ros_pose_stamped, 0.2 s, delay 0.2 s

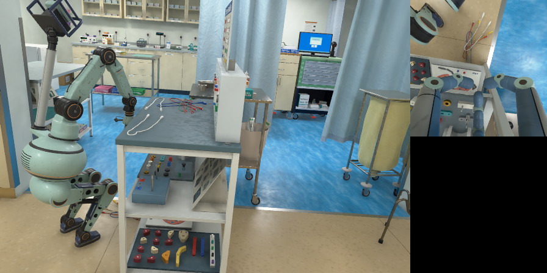R 412 20 594, 1 1 -100, 94 35 1, 20, tips 0 -18 133, 16 9 132, -16 9 132. Base. Camera -811 -1680 1336, 73 60 -33, 66 -75 7
pose: {position: {x: 0.4119, y: 0.0199, z: 0.5943}, orientation: {x: -0.572, y: -0.820, z: -0.006, w: 0.001}}
gripper: {position: 0.0203}
thumb: {thumb_x: 0.0000, thumb_y: -0.0183, thumb_z: 0.1328}
index: {index_x: 0.0158, index_y: 0.0091, index_z: 0.1323}
middle: {middle_x: -0.0157, middle_y: 0.0086, middle_z: 0.1324}
base: {forward: 0.0000, left: 0.0000, turn_left: 0.000}

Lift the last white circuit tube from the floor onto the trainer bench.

pose: {position: {x: 0.3996, y: 0.0071, z: 0.4637}, orientation: {x: -0.541, y: -0.841, z: -0.005, w: -0.005}}
gripper: {position: 0.0201}
thumb: {thumb_x: 0.0000, thumb_y: -0.0182, thumb_z: 0.1324}
index: {index_x: 0.0161, index_y: 0.0092, index_z: 0.1325}
middle: {middle_x: -0.0160, middle_y: 0.0087, middle_z: 0.1326}
